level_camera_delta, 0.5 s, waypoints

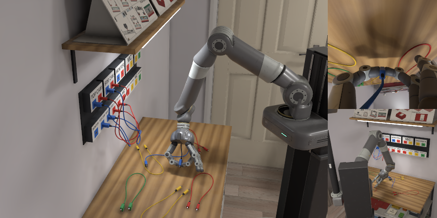R 85 1026 1555, -7 84 -55, 94 -12 -31, 6, tips 0 -16 156, 30 95 177, 0 13 160, -30 94 176. Base. Camera 1852, 0 42 91, 100 -1 0

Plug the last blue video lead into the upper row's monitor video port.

R496503486499493500494t500506497i500501500m500485491r500500500
